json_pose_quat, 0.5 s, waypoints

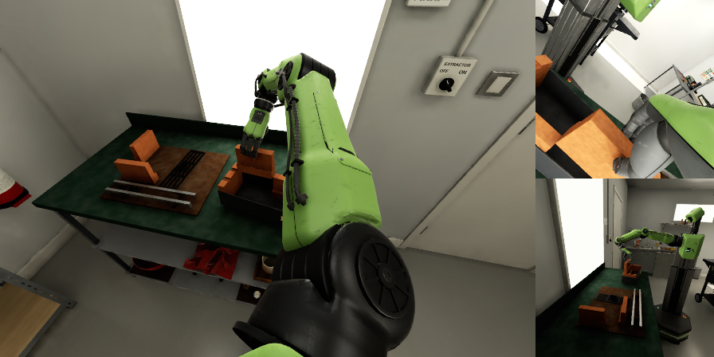R 412 -550 210, 17 7 -98, -20 98 4, 19, tips 15 32 124, 21 66 125, 4 66 125, -12 73 121. Base. Head -60 45. Camera 91 -72 648, 35 -62 -70, -87 -49 0
{"arm": {"position": [0.412, -0.550, 0.210], "rotation": [0.089, -0.097, 0.991, 0.027], "gripper": 0.019, "thumb": [0.015, 0.032, 0.124], "index": [0.021, 0.066, 0.125], "middle": [0.004, 0.066, 0.125], "ring": [-0.012, 0.073, 0.121]}, "base": [0.000, 0.000, 0.000], "head": [-1.054, 0.781]}

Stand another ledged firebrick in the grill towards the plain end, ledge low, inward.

{"arm": {"position": [0.418, -0.547, 0.210], "rotation": [0.096, -0.102, 0.990, 0.022], "gripper": 0.004, "thumb": [0.018, 0.061, 0.111], "index": [0.020, 0.048, 0.119], "middle": [0.005, 0.055, 0.121], "ring": [-0.013, 0.073, 0.121]}}
